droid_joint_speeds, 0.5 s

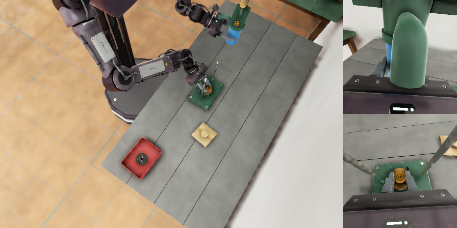R joints 46 20 -100 83 6 -62 94, 520 -2 836, 71 0 -71, 0 -100 0, 26. L joints 0 47 -60 104 62 -24 36, 496 268 944, 95 18 -25, 19 -98 0, 57. Torso joints 853. Base. Camera 697 -558 1974, -20 28 -94, 83 56 -1

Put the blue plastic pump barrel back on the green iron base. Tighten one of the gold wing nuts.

[0.02, 0.01, 0.00, 0.03, -0.06, -0.01, 0.05, 0.66, 0.00, 0.00, 0.00, -0.01, 0.00, 0.00, 0.00, 0.64, 0.002, 0.000, 0.000, 0.000]
